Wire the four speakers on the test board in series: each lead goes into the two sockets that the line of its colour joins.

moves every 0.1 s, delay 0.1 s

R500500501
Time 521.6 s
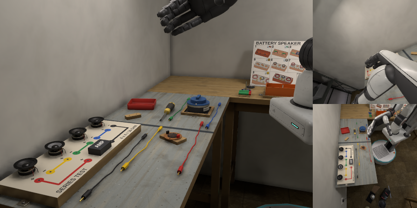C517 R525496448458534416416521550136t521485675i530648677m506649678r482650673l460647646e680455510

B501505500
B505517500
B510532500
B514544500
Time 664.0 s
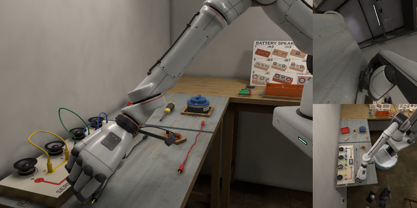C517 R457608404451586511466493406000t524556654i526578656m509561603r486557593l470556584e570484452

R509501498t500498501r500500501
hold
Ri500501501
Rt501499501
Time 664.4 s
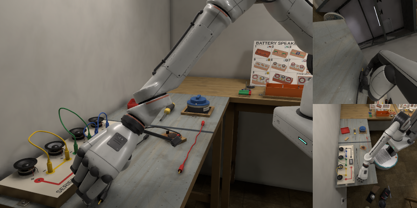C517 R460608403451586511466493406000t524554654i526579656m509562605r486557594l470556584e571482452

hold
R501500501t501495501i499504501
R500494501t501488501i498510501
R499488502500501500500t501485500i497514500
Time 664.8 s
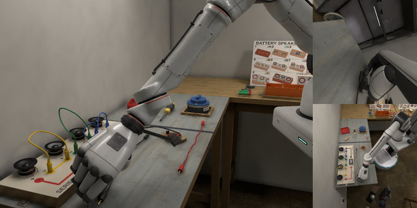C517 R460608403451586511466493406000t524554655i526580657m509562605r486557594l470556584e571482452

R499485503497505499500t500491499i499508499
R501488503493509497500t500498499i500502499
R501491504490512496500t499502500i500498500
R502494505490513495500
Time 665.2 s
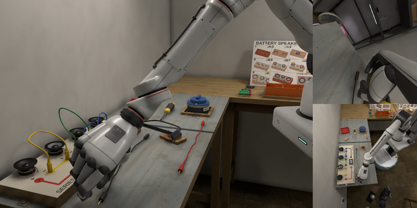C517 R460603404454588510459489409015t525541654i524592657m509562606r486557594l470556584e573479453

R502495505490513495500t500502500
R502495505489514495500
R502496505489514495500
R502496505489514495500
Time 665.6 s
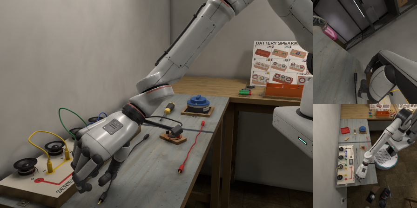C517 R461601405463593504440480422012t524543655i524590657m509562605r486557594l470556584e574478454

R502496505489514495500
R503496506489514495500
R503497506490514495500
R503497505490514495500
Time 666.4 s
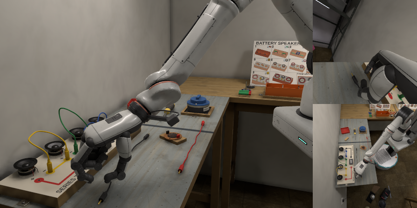C517 R464600408477596484411473464011t524544654i524590657m509562605r486557594l470556584e577475455

R503497505490514495500
R503498505490514495500
R504498505489514495500
R504498506489514495500
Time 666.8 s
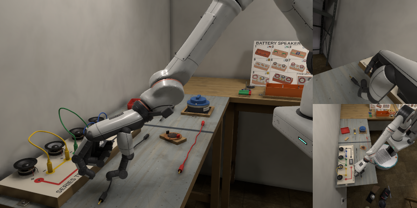C517 R465599410481594473403477488011t524544654i524590657m509562605r486557594l470556584e578474456

R504497506490514495500
R504498506490514495500
R504499505491513495500
R504499505491512496500
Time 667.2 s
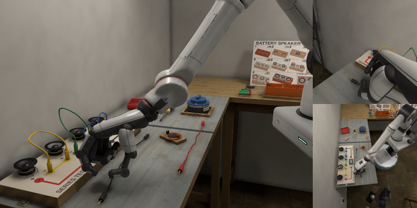C517 R466598411481590461402485513011t524544654i524590657m509562605r486557594l470556584e579472456

R503498504493510497500
R502498503495507498500
R501498502
hold
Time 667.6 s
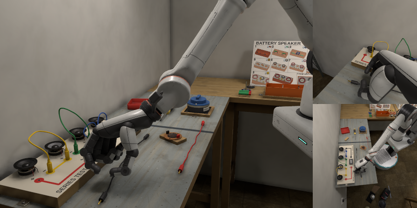C517 R467598412479586454404492529011t524544654i524590657m509562605r486557594l470556584e580471456

R501499501
hold
hold
hold
R500503495500499500500
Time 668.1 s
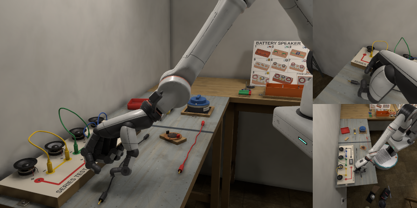C517 R467598412479586454405493529011t524544654i524590657m509562605r486557594l470556584e580471456

R499509489500497500500
R498514485500496500500
R498515485500496500500
R499513488500497500500
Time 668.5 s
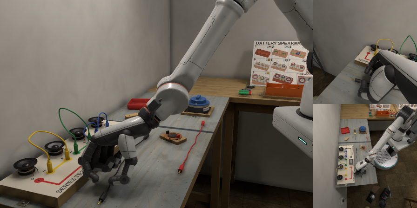C517 R467603407482587453403493525011t524544654i524590657m509562605r486557594l470556584e578474454

R501512494499498500500
R501511499
R501510501
R501505501
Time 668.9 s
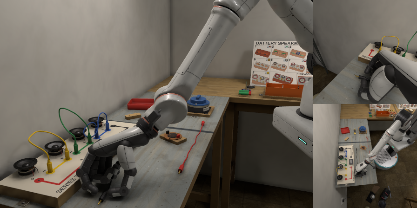C517 R466609405483586453403493522011t525544654i524590657m509562605r486557594l470556584e574479452

hold
Rt499499501
hold
Rt499500501i501497499
Rt499503501i501494500
hold
Rt499503501i500495500
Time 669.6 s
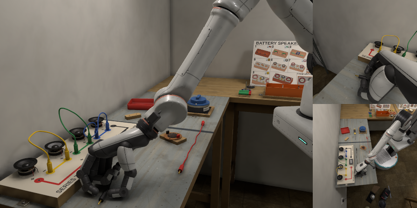C517 R466609405483586452403493522010t525544654i525588656m509562605r486557594l470556584e574479452

Rt499503501i501495500
Ri501495500
Rt499503500i501495500
Rt498504500i500495500
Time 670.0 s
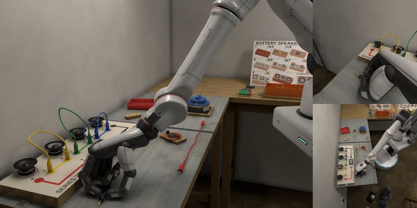C517 R466609405483586452403493522003t526547654i526581657m509562605r486557594l470556584e574479452

Ri500495500
Rt499499500i500499499
Rt499501499i500498498m500500498r500500498l500500499
Rt499502499i500497498m500499495r500500496l501500496
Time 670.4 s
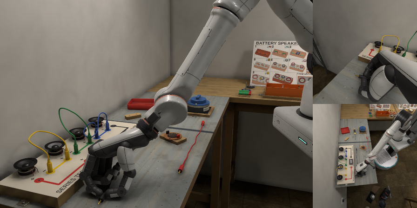C517 R466609405483586452403493522000t526549654i526578657m509562605r486557594l470556584e574479452

Rr500500496
R501497501t499504500i501496499m500500495r500500496l501501496
R501493501m500500495r500500496l501501497
R501490501r500500496l500501497
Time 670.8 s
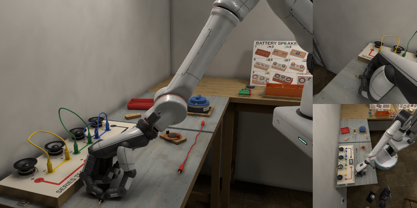C517 R466609405483586452403493522000t525549654i526577657m509562599r486557589l470557580e574479452

R501489501t500503499i500498499m500500496r500501496l500501497
R501490501r499502498
R501491500m500501499l501500500
R500493500m499500501l500499501
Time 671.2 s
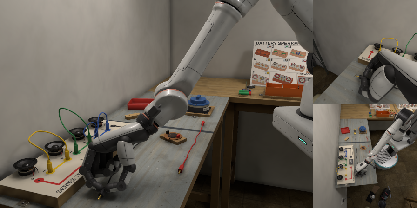C517 R466605405483586452403493522000t525550655i526577657m510562595r486558585l470558576e576477453

hold
R501499501
hold
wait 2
R501493500502498502500t501504498i501497498
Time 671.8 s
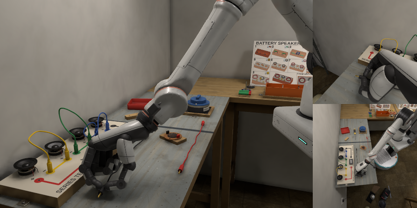C517 R466604405483586452403493522000t525550655i526577657m509562596r486558585l469557577e576476453

R501486500503495505500m500501498r500501498l501501498
R501478499504492507500t501505498i501496498m500501497r500501497
R501474499505491509500t501506498m500501496r500501497l501501497
R502469498506489511500t501505498r500501497l500501498
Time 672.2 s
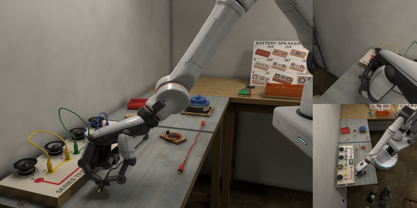C517 R466598404481587455402486515000t525550654i527577657m509563594r486559583l469558576e578474454

R502467498506488512500t501506498i501495498m500501497r500502498l500501498
R502467499506488512500t501505498r500502498
R501466498506488513500t501506497i501494497
R502467498506488512500t501507497i501493497m500500499l500500499
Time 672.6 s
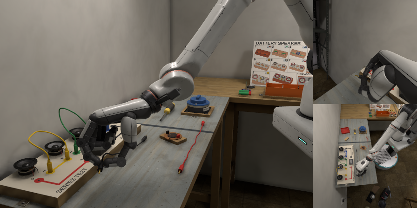C517 R466584404472587459406468496000t525550655i527577657m509564590r486561581l469559573e584468457

R502466499506488513500t501508496i501492496
R502468499506489512500t501509496r499500499
R502469498506488512500t501510495i501491495
R503471498507488512500
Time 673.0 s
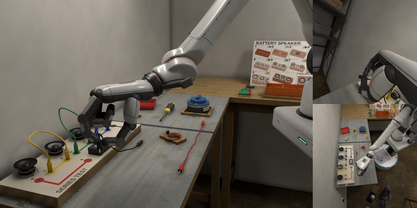C517 R466570403462584462416451476000t525550655i527577657m509564589r486561580l468559573e590463460

R504473499507488513500
R504476499506488512500
R504478498506488512500
R504478498507488512500
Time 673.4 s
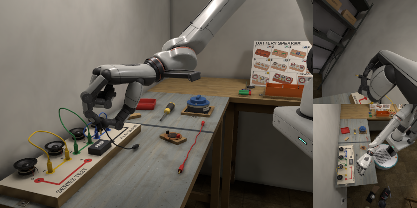C517 R467558402452580464433440456000t525550655i526577657m509564589r485561580l468559572e594460462

R505479498507488512500
R505480498507488512500
R506482498507488512500
R505483499507488511500
